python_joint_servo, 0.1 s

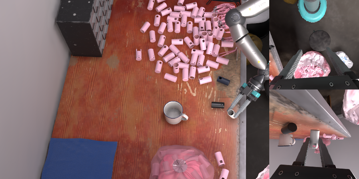R joints 53 65 -84 103 1 -73 114, 493 -414 58, 68 -56 -48, 67 73 10, 29. L joints 101 21 -84 106 102 -96 87, 339 -8 231, 0 0 -100, 0 100 0, 80. Torso joints 148. Camera 1262 -553 1720, -45 -17 -88, -13 98 -12
right.servo_j([0.922, 1.128, -1.468, 1.800, 0.022, -1.268, 1.983])
right.gripper.move(0.029)
left.servo_j([1.756, 0.364, -1.472, 1.858, 1.786, -1.677, 1.515])
left.gripper.move(0.080)
torso.move(0.148)

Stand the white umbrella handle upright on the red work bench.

right.servo_j([0.833, 1.063, -1.533, 1.763, -0.321, -1.386, 2.080])
right.gripper.move(0.024)
